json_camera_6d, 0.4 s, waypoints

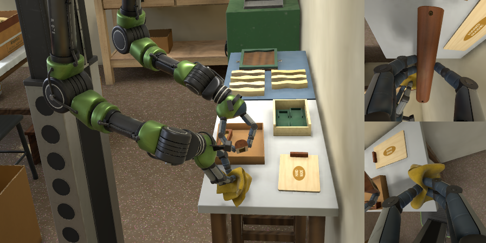R 123 147 1378, 58 64 51, -21 72 -65, 0, tips 0 -11 145, 12 3 146, -12 4 146. L 172 70 1527, 23 96 -17, 96 -25 -11, 29, tips 0 24 144, 12 -22 146, -12 -22 146. Base. Camera 826, -7 -91 -42
{"right": {"position": [0.123, 0.147, 1.378], "rotation": [0.788, -0.267, -0.554, -0.214, 0.725, -0.655], "gripper": 0.000, "thumb": [0.000, -0.011, 0.145], "index": [0.012, 0.003, 0.146], "middle": [-0.012, 0.004, 0.146]}, "left": {"position": [0.172, 0.070, 1.527], "rotation": [0.144, 0.134, 0.980, 0.962, -0.250, -0.107], "gripper": 0.029, "thumb": [0.000, 0.024, 0.144], "index": [0.012, -0.022, 0.146], "middle": [-0.012, -0.022, 0.146]}, "base": [0.000, 0.000, 0.000]}

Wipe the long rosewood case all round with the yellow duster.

{"right": {"position": [0.141, 0.075, 1.405], "rotation": [0.781, -0.505, -0.369, -0.086, 0.498, -0.863], "gripper": 0.000, "thumb": [0.000, 0.013, 0.132], "index": [0.012, -0.014, 0.137], "middle": [-0.012, -0.013, 0.137]}, "left": {"position": [0.171, 0.054, 1.527], "rotation": [-0.296, 0.388, 0.873, 0.917, -0.140, 0.373], "gripper": 0.014, "thumb": [0.000, -0.003, 0.132], "index": [0.012, 0.000, 0.137], "middle": [-0.012, 0.001, 0.137]}, "base": [0.000, 0.000, 0.000]}
